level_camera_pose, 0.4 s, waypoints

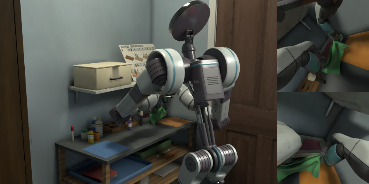R 205 593 2493, -15 98 13, -27 -17 95, 0, tips 21 50 151, 30 69 153, 6 70 154. L 110 601 2380, -23 96 18, 19 22 -96, 0, tips 22 -52 152, 30 -70 154, 6 -66 153. Base. Camera 718, 0 19 98, 100 0 0
R551648873485598513473483595000t500500500i500500500m500500500 L528650845477596518519522404000t500500500i500500500m500500500 B500500500

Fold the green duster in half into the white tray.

R550647863486598513462483591000t501506498i500496498m500497499 L526648835t501493498i500508497m500501499
